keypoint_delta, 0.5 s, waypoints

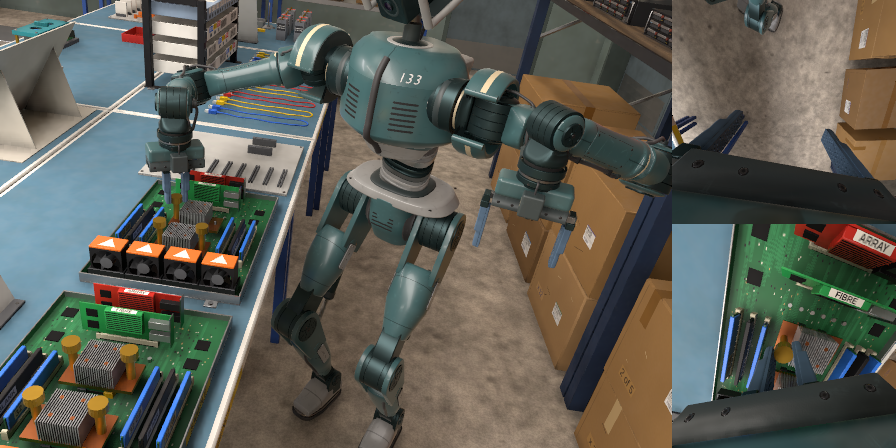R -272 604 1085, 0 100 1, 90 0 44, 24. L 345 461 773, 0 100 0, 94 0 -34, 110. Base. Camera 679, 6 50 86, 99 -12 0

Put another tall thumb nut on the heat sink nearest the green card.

R501500501498499474498500523 L500500500 B500500500
